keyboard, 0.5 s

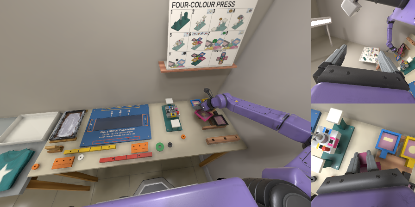R 301 587 480, -33 82 47, 81 0 58, 23. L -274 105 48, 94 -20 28, 20 98 3, 94. Base. Head -8 49. Camera 1539, 0 75 66, 100 0 0

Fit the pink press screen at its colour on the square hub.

R> a80 r21 s1 q35 x23
